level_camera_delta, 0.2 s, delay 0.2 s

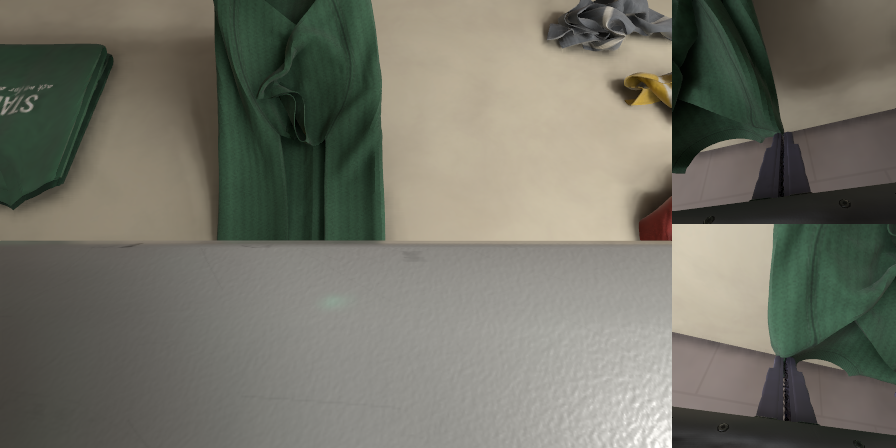R 16 266 537, -10 77 63, -99 0 -15, 3. L -179 266 538, 8 78 62, -99 0 14, 2. Base. Head 0 66. Camera 1298, 0 91 41, 100 0 0

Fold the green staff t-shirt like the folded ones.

R503459481505498501502 L501460481506502499502 B500500500
